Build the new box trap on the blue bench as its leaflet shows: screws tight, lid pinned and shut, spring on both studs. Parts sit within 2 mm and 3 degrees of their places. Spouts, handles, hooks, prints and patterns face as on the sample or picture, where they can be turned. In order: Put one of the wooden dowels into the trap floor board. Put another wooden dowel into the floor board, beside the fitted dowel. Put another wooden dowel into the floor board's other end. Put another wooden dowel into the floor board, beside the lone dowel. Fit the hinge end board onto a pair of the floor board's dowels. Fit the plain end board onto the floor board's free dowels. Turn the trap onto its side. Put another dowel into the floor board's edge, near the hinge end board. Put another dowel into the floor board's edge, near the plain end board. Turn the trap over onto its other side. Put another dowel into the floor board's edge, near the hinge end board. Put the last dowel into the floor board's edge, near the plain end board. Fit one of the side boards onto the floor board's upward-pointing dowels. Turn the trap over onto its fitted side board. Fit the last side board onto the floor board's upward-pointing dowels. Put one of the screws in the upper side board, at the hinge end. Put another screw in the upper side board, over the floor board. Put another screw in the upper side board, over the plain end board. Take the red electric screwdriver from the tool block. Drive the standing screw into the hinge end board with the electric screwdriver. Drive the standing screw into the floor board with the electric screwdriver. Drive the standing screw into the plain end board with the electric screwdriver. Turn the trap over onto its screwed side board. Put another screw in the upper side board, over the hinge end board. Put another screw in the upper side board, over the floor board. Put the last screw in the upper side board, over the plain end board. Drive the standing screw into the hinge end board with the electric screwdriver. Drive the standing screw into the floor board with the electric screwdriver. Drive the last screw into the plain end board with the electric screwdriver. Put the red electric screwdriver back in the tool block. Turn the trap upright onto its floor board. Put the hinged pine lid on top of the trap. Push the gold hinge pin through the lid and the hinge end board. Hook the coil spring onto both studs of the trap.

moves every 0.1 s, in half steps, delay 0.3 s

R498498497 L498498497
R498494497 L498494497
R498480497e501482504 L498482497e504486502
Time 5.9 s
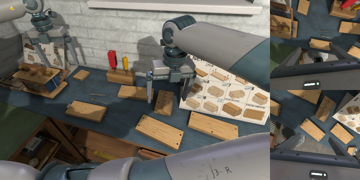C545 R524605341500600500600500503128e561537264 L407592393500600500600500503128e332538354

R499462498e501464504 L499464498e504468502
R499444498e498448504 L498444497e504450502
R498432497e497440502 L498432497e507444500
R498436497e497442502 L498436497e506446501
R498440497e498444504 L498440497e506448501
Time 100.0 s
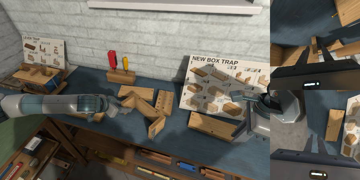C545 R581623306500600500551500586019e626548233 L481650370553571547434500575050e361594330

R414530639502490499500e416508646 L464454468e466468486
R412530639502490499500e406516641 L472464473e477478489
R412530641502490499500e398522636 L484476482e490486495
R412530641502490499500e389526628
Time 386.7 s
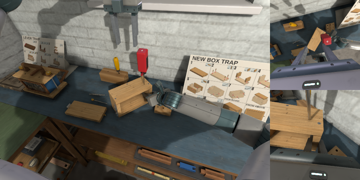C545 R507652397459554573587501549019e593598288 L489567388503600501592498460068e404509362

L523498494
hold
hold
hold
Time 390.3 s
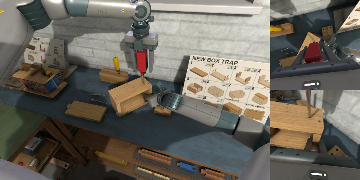C545 R508653397459554573587501549019e593600287 L504600387506600505591497460068e417523367

L499498496500500500460
L499500496500500500490
L499498496501502497490
L499498496499502498490
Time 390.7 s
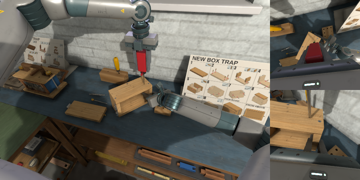C545 R508653397459553574588500548020e593600287 L504600387505600505592497460043e417524367

hold
L499498496499504498500
hold
L499498496
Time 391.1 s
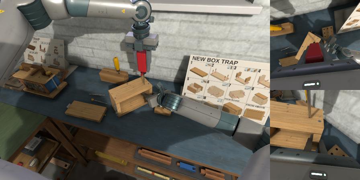C545 R508653397459553574588500548020e593601287 L504600387505600506592498462042e417523367

L499498496
hold
hold
hold
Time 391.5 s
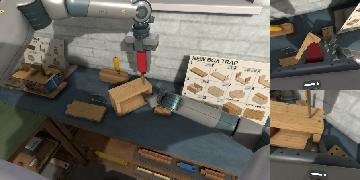C545 R508653397460553574588500548020e593601287 L504600387505600506592498461042e417523367

hold
hold
hold
hold
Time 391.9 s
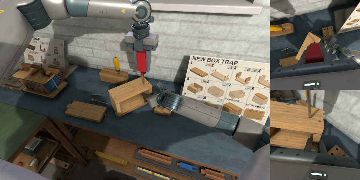C545 R508653397459554574588500548020e593600287 L504600387505600507592498461042e417523367

L498494494
L498492494
L498488494
L498484494
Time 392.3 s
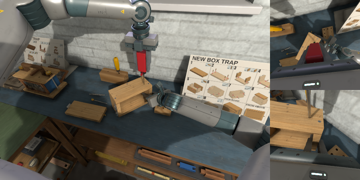C545 R508653397459554574588500548020e593600287 L504600387505600507592498460042e417523367

L498480494
L498478494
L498476494
L497476492
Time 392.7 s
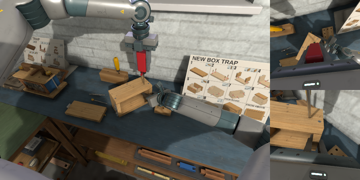C545 R508652397459554573587500549020e593599287 L504600387505600508592498460042e416523367

hold
L497480492
hold
hold
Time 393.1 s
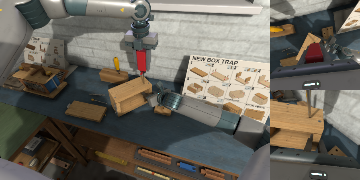C545 R507651397458553574587501549019e594599287 L504598387506600508592498460042e416523367

hold
hold
hold
hold
